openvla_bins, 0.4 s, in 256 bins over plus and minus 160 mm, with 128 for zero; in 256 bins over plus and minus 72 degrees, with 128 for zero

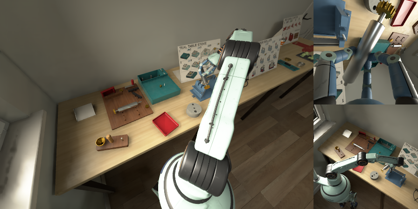R 305 -202 789, -51 62 59, -83 -16 -54, 20, tips 0 -31 146, 6 9 140, -7 9 141. Base. Camera 700, 0 -63 -78

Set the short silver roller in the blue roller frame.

156 111 143 127 141 172 9 128 128 128 128 128 128 128 128 128 128 128 128
